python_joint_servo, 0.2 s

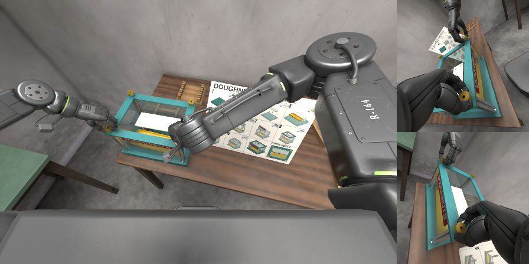R joints 95 14 -112 128 42 -69 95, 360 70 209, -2 0 -100, 84 55 -1, 18, tips 12 25 105, 21 55 105, 5 55 105, -8 33 49, -18 34 44. L joints 59 83 -71 106 117 -60 -66, 417 333 208, 0 0 -100, -24 97 0, 17, tips 14 -24 105, 20 -53 105, 4 -54 106, -8 -34 49, -18 -34 44. Torso joints 790. Base. Head 0 58. Camera 122 2 665, 52 0 -85, 0 -100 0
right.servo_j([1.661, 0.238, -1.949, 2.230, 0.741, -1.205, 1.663])
right.gripper.move(0.018)
right.move_thumb(0.012, 0.025, 0.105)
right.move_index(0.021, 0.055, 0.105)
right.move_middle(0.005, 0.055, 0.105)
right.move_ring(-0.008, 0.033, 0.049)
right.move_little(-0.018, 0.034, 0.044)
left.servo_j([1.026, 1.453, -1.246, 1.850, 2.040, -1.044, -1.150])
left.gripper.move(0.017)
left.move_thumb(0.014, -0.024, 0.105)
left.move_index(0.020, -0.053, 0.105)
left.move_middle(0.004, -0.054, 0.106)
left.move_ring(-0.008, -0.034, 0.049)
left.move_little(-0.018, -0.034, 0.044)
torso.move(0.790)
base.move(0.000, 0.000, 0.000)
head.move(0.000, 1.018)

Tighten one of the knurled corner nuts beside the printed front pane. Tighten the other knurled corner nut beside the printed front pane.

right.servo_j([1.673, 0.165, -1.953, 2.226, 0.762, -1.359, 1.879])
right.gripper.move(0.003)
right.move_thumb(0.015, 0.040, 0.100)
right.move_index(0.019, 0.046, 0.103)
right.move_middle(0.005, 0.049, 0.102)
right.move_ring(-0.008, 0.034, 0.048)
left.servo_j([1.093, 1.295, -1.252, 1.683, 2.076, -1.398, -1.554])
left.gripper.move(0.003)
left.move_thumb(0.012, -0.039, 0.100)
left.move_index(0.019, -0.048, 0.104)
left.move_middle(0.005, -0.044, 0.102)
left.move_ring(-0.008, -0.035, 0.049)
torso.move(0.792)
